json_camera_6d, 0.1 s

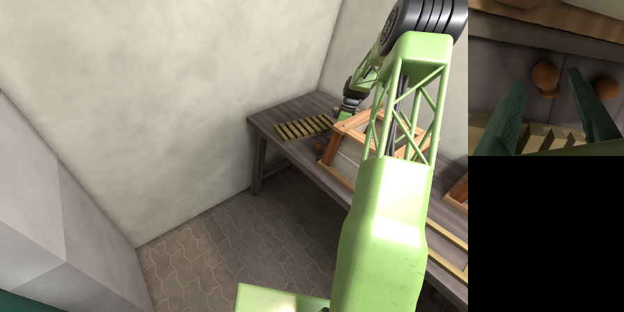R 496 -90 1050, -13 84 53, -47 42 -77, 48. Base. Camera 723, 0 -70 -71
{"arm": {"position": [0.496, -0.090, 1.050], "rotation": [0.871, 0.349, -0.346, -0.475, 0.417, -0.775], "gripper": 0.048}, "base": [0.000, 0.000, 0.000]}

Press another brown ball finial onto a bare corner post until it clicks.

{"arm": {"position": [0.493, -0.072, 1.062], "rotation": [0.871, 0.348, -0.345, -0.474, 0.417, -0.776], "gripper": 0.048}, "base": [0.000, 0.000, 0.000]}
